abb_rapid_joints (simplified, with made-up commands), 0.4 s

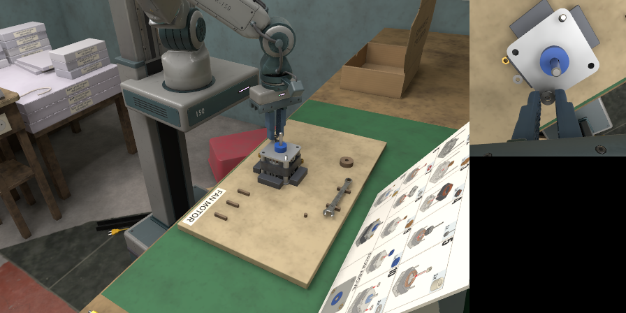R joints 67 48 71 125 -61 55 -116, 450 -86 108, 0 -1 -100, -37 -93 1, 15. Torso joints 528. Camera 890 -704 545, -57 61 -55, 75 65 -5
MoveAbsJ [66.8,48.5,70.7,125.4,-60.8,54.5,-116.5], v10, fine, tool0;
g_MoveTo 15.1;
Set_torso [527.7];

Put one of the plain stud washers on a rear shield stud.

MoveAbsJ [65.8,49.1,69.0,125.9,-62.8,52.9,-115.1], v30, fine, tool0;
g_MoveTo 11.1;
